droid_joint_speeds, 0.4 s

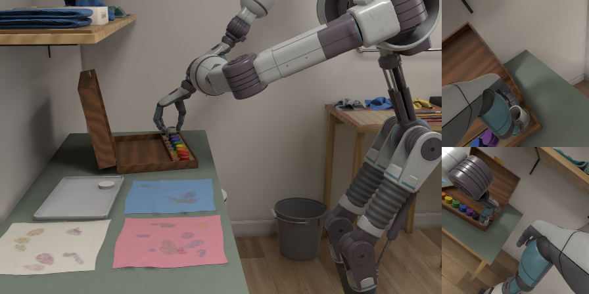R joints 11 124 -31 123 35 -9 81, 518 -528 210, -1 0 -100, 100 9 -1, 62, tips 21 2 153, 21 114 155, 8 55 93. L joints 86 -7 -89 72 28 -82 86, 709 -324 62, 1 0 -100, -100 -4 -1, 34, tips 21 -29 153, 30 -83 155, 6 -82 154. Torso joints 498. Base. Camera 712 1601 553, -10 -95 -29, -99 11 0

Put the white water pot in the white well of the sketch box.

[0.00, 0.00, 0.00, 0.00, 0.00, 0.00, 0.00, 0.48, 0.000, 0.000, 0.000, 0.000, 0.000, 0.000, 0.000, 0.000, 0.000, -0.03, -0.01, -0.01, -0.03, -0.03, 0.03, 0.00, 0.84, 0.000, 0.000, 0.000, 0.000, 0.000, 0.000, 0.000, 0.000, 0.000, 0.000, 0.000, 0.000, 0.000]
